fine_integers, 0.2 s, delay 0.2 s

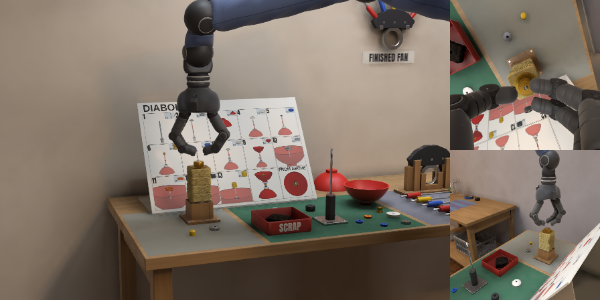R 947 2 178, 1 -1 -100, 87 49 0, 17, tips 0 -22 158, 15 15 159, -15 20 161. Camera -181 1271 487, 62 -76 -17, -77 -63 -1
94691,203,17812,15845,26954,-74,1658,0,-2159,15784,1517,1494,15938,-1517,2004,16059

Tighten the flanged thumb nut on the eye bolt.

89094,167,23895,9098,29945,-131,6643,0,-4795,17507,1517,4816,17768,-1517,4911,17766
